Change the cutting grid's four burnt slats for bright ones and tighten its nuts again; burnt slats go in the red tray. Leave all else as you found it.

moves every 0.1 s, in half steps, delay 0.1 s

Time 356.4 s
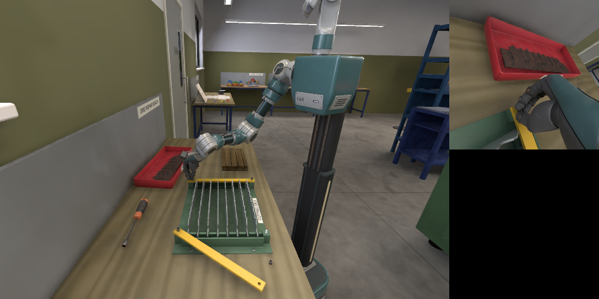C522 R463624464501600500432501573000t519541624i524553625m506557625r490543556l478542551e531582511

Rt500512496i499496498m500491496
hold
Rt498511496
R502498501t499505498i499498499m500496498
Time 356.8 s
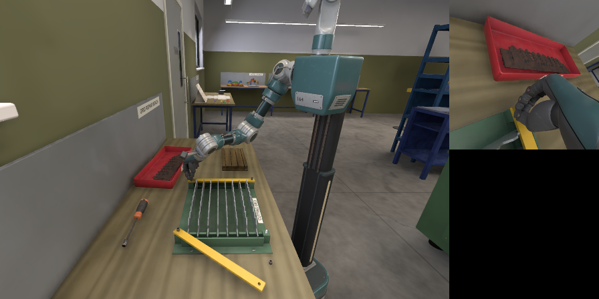C522 R463624464500600500432501573000t519541624i524553624m506557625r490543556l478542551e531582511

R501498504501502502500t500500499i500500501m499500500
Rt500499500i500501500m500501500
Rt500499500i500502500m500502500
Rt500499500i500503500m500503500
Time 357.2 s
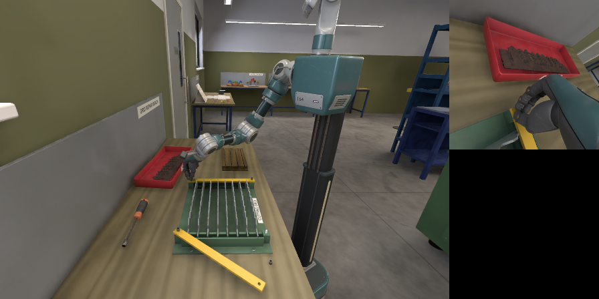C522 R462624465500600500433500574003t520538624i524554625m506558625r490543556l478542551e531582511

Rt500498500i500504500m500504500
R502486499t497492499i500509500m500507500r500500503l500499503
R504464499500498500500t495490499m500505500r500499504
R514452498500476500500t496493500r500498507l501497504
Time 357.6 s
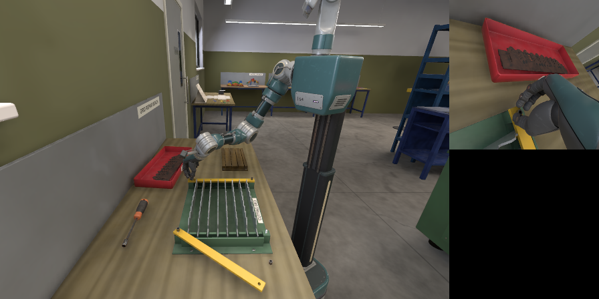C522 R463619465500600500431500572020t517529624i524564625m506565625r490542559l478541554e531582512

R527454500500442500500t498498500r500499504l501498503
R538470503502418499500r500500503l501499503e505490601
R542486502502410499500r500500502e504480612
R544496500499410498500r500500502l500500502e503468610
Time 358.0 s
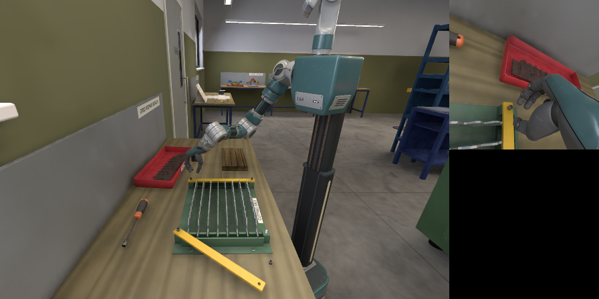C522 R469614465499600500404499528021t516529624i524564625m506565625r490541564l479539557e532579531

R543500498499410498500e500458606
R543500498499408498500r500499501l500500502
R542500500499408498500r500499501
R542500500499408498500r500499501
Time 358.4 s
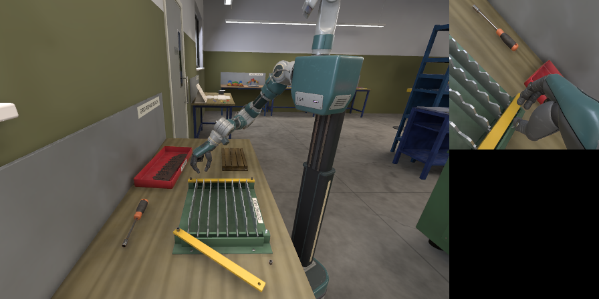C522 R478614465500600501408500461021t516529624i524564625m506565625r490541565l479539559e531569552

R542500500499408498500
R540498501498410499500
R540498501498410499500
R537498499499412498500
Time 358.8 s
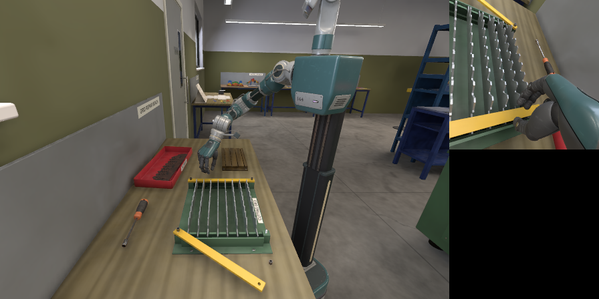C522 R488614465500600501461500408021t515529624i524564625m506565625r490540566l479539560e524553563

R537498499499414498500
R537498499499412498500
R537500499499410498500
R539500499499410498500
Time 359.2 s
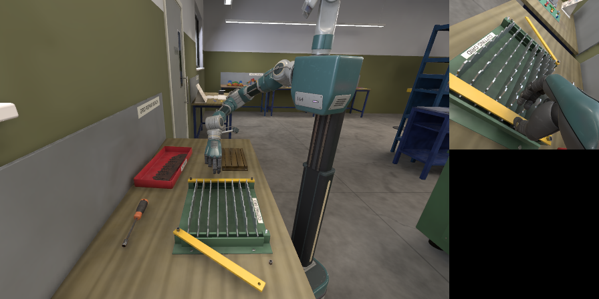C522 R497614465500600500526501404021t515529624i524564625m506565625r490540566l479539560e518547562

R541498498499408498500
R539498499499408498500
R539500497501408498500
R539500499502408499500
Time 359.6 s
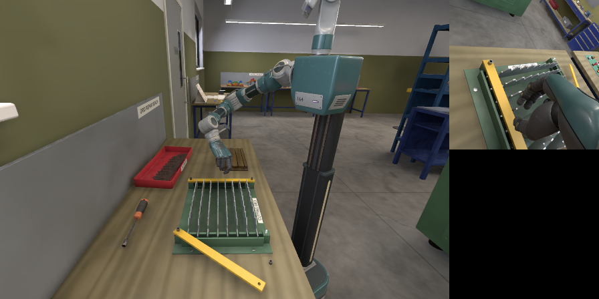C522 R504614465500600499576500435021t515529624i524564625m506565625r490540566l479539560e513551552

R539498499502408499500
R541498498502408499500
R541500498502408499500e474508433
R541500498502408499500e476504434
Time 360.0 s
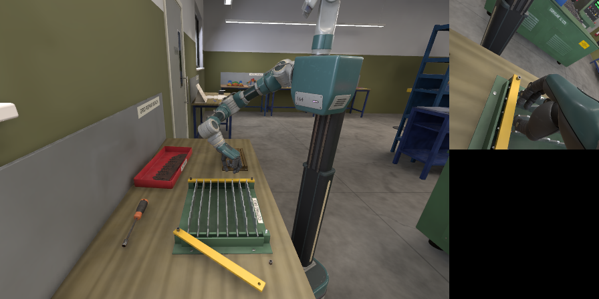C522 R512614465500600499600500499021t515529624i524564625m506565625r490540566l479539560e507553539

R539498499502408501500
R541498496502410501500e475492437
R541500496502410501500e461468432
R539498499502410499500e456448428
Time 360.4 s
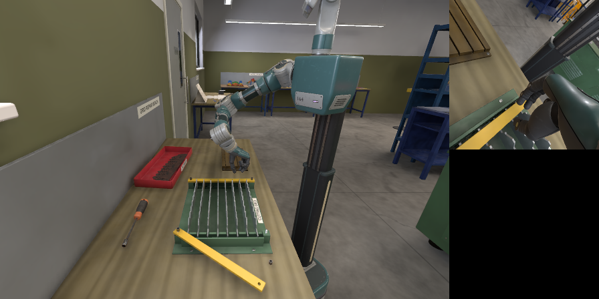C522 R522614465499600499572501569021t515529624i524564625m506565625r490540566l479539560e501551525

R539498499502410499500e458438421
R541498498502410499500e463434411
R544500500502410501500e474440405
R542500502502410501500e488454410
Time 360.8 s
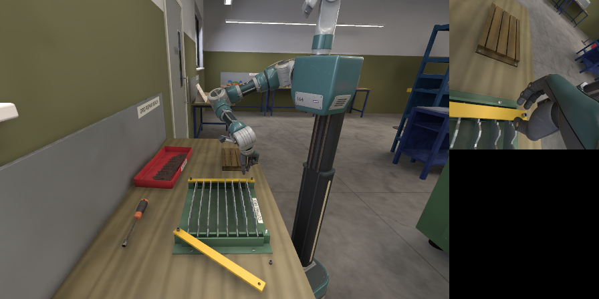C522 R529614465500600499520501598021t515529624i524564625m506565625r490540566l479539560e493538506

R542500502502410499500e497456407
R535508500502426499500e505472419
R525522499502452501500
R513524500502476499500
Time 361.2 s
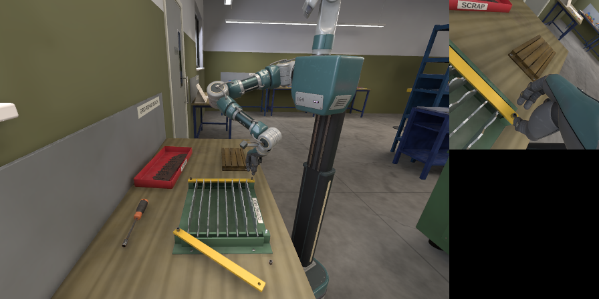C522 R537617465500600500465500594021t515529624i524564625m506565625r490540566l479539560e494533490

R506512500
hold
R504500499
hold
hold
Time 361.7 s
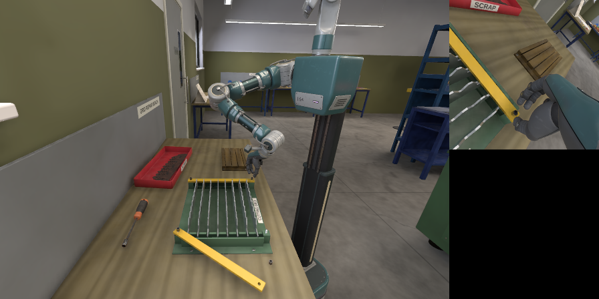C522 R537618465500600500464500593021t515529624i524564625m506565625r490540566l479539560e495534489

R501512502500504500500
R499524504501508502500
R499528504
R502522501500504500500
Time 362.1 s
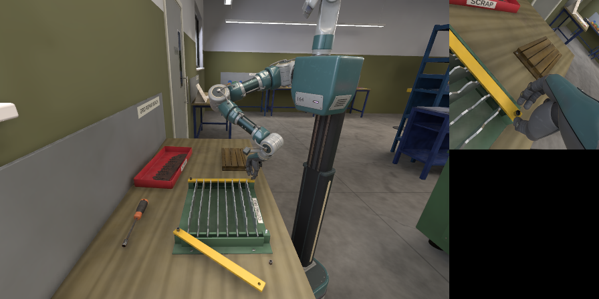C522 R537622466500600500467500594021t515529624i524564625m506565625r490540566l479539560e495536490

R504512499
R502504499
R502500499
hold
Rt500501501i500499501m500498501
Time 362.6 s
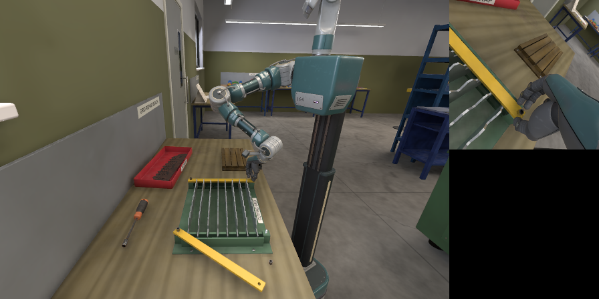C522 R537623466500600500468500595021t515529624i524564625m506565625r490540566l479539560e496537490

Rt500503501i500497501m500496501
Rt499504500i500495500m500495500
R502500499t499506500i500493500m500494500
Rt500505500i500494500m500494500
Rt500505500i500494500m500495500
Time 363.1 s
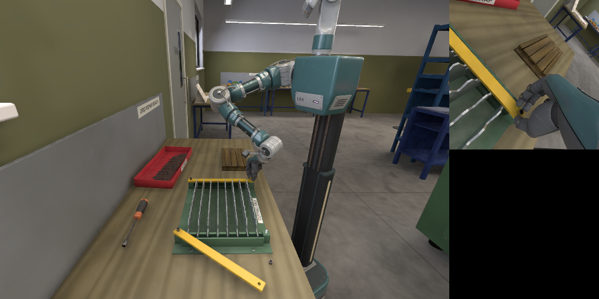C522 R537623466500600500468500595009t515534625i524558626m506559626r490540566l479539560e496537490

R502500499500502500500t500505500i500493500m500494500
R502500499500504500500t500501499i500497499m500499499
R502500499500510500500t501505498i499498498m500498498l500500499
R502500499498536501500t501510496i498496497m500496497r500500497l501500497
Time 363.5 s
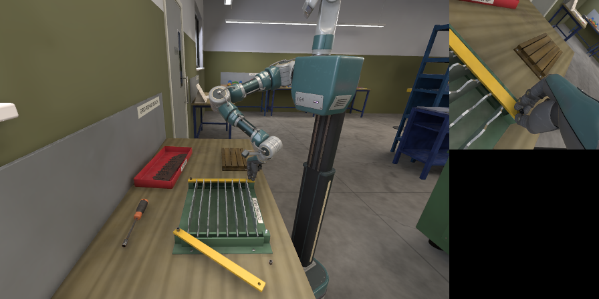C522 R537623466500600500470500595003t515536625i524552626m506555626r490540566l479539560e495537491

R502500499498568501500t501511497i499498498
R502498501498590501500i499497498m500495498r500500497l501501497
R502498501498602501500t502511497i499496499m500494498r500500497l501500497
R502500501498610501500t502512496i499495498m499493497r500500497l500500498
